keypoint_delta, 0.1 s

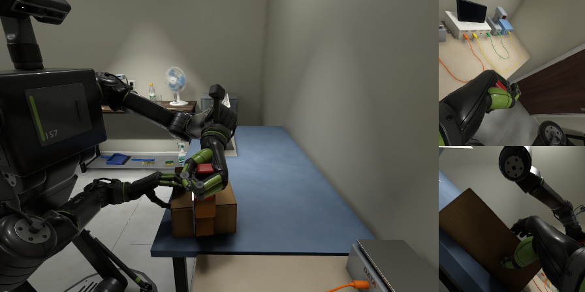R -140 416 624, 78 62 9, 57 -76 32, 66, tips 15 6 124, 20 88 125, 4 87 126, -12 88 121, -27 90 109. L -72 227 348, -74 31 -60, -67 -35 65, 0, tips 36 -62 103, 20 -36 73, 6 -34 73, -9 -30 70, -21 -28 69. Base. Camera 498, 0 37 93, 100 0 0

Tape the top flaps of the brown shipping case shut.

R502506500502493501488519494t500501500i500477499m500499500r500500500l500500500 L505495474499501501499502501t499489493i501492479m500491478r498490477l499490475 B500500500
